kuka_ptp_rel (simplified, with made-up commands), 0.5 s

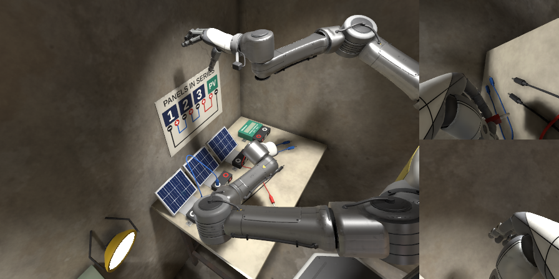R joints 113 29 -87 82 27 -54 89, 787 163 594, 73 17 -66, 61 28 74, 104, tips 9 -10 133, 25 112 135, 7 113 135, -11 113 131. L joints 64 50 -83 118 47 -29 -23, 601 7 110, 57 -18 -80, 31 95 0, 0, tips 18 -39 122, 19 -62 123, 7 -48 68, -11 -46 60. Torso joints 739. Base. Camera 124 628 915, 61 -43 -66, -64 -76 -10

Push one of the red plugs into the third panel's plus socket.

L: PTP_REL {A1 -11.57, A2 -7.88, A3 9.24, A4 -15.07, A5 -19.84, A6 11.25, A7 -7.07}
L: GRIP(0.2)
